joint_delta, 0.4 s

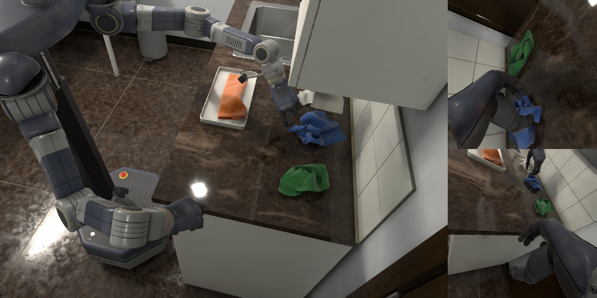R joints 46 48 -19 80 61 -108 -57, 507 -332 1003, 4 8 -100, 57 82 9, 49, tips 15 15 124, 24 79 125, 7 79 125, -10 40 66, -22 39 60. L joints 24 80 -78 48 89 -50 -58, 725 135 987, 38 15 -91, -39 92 -1, 37, tips 15 -19 125, 23 -72 126, 6 -71 125, -10 -40 66, -22 -39 59. Torso joints 604. Base. Camera 658 -655 1761, -11 61 -79, 97 23 3

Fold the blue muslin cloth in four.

R500500500500500500500501t500500500i500500500m500500500r500500500l500500500 L486495511474512497454486t500493499i500505499m500504499r500500499l501500499 B500500500
